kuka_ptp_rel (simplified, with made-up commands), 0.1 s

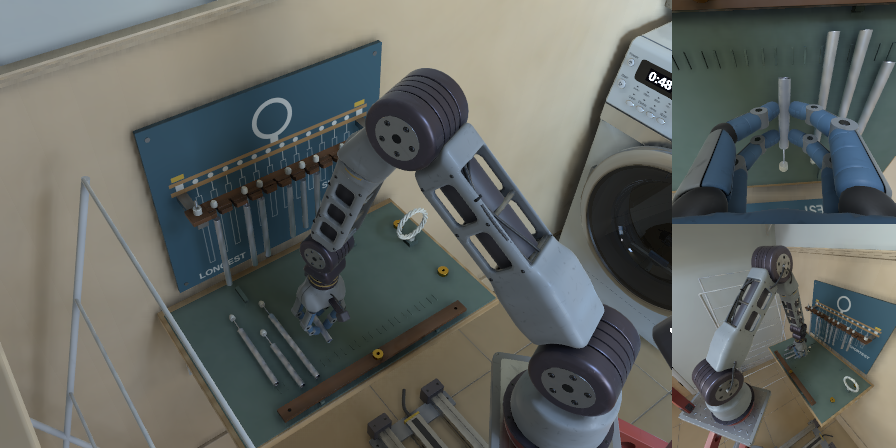R joints 25 41 121 -1 11 -69, 708 -207 55, 11 -5 -99, 71 71 4, 8, tips 19 -11 146, 18 13 146, -18 12 146, -18 -13 146. Torso joints 459. Base. Camera 505 582 1165, 14 -69 -71, -98 -19 -1

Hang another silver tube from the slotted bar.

PTP_REL {A1 2.00, A2 -1.27, A3 3.19, A4 1.16, A5 -7.86, A6 -3.89}
GRIP(0.0)
